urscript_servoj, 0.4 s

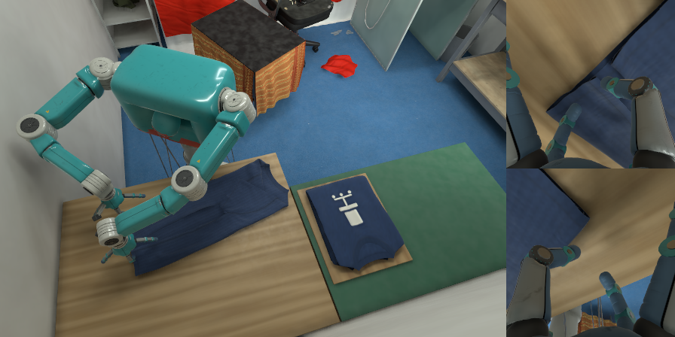R joints 81 37 -82 98 -96 80 31, 439 -98 67, 0 -2 -100, -68 -73 1, 35, tips 0 -24 123, 96 0 109, 0 24 123, -96 0 108. L joints 85 10 -81 40 -91 76 -88, 575 22 45, 4 -3 -100, -70 -71 -1, 36, tips 0 25 123, 96 0 108, 0 -25 123, -96 0 108. Torso joints 413. Base. Camera 682 545 1132, -48 -16 -86, -33 94 0
servoj([1.4222, 0.6394, -1.4291, 1.7038, -1.6731, 1.3971, 0.5350]) # right
rq_move(184) # right
set_thumb([0.000, -0.024, 0.123]) # right
set_index([0.096, 0.000, 0.109]) # right
set_middle([0.000, 0.024, 0.123]) # right
set_ring([-0.096, 0.000, 0.108]) # right
servoj([1.4852, 0.1665, -1.4075, 0.7065, -1.5891, 1.3194, -1.5308]) # left
rq_move(182) # left
set_thumb([0.000, 0.025, 0.123]) # left
set_index([0.096, 0.000, 0.108]) # left
set_middle([0.000, -0.025, 0.123]) # left
set_ring([-0.096, 0.000, 0.108]) # left
set_torso([0.413])
set_base([0.000, 0.000, 0.0000])

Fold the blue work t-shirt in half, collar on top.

servoj([1.4219, 0.6259, -1.4304, 1.6817, -1.6739, 1.3953, 0.5263]) # right
rq_move(183) # right
set_middle([0.000, 0.025, 0.123]) # right
servoj([1.4992, 0.2199, -1.4017, 0.7440, -1.5926, 1.3161, -1.5417]) # left
set_ring([-0.095, 0.000, 0.109]) # left
set_base([0.000, 0.000, -0.0002])
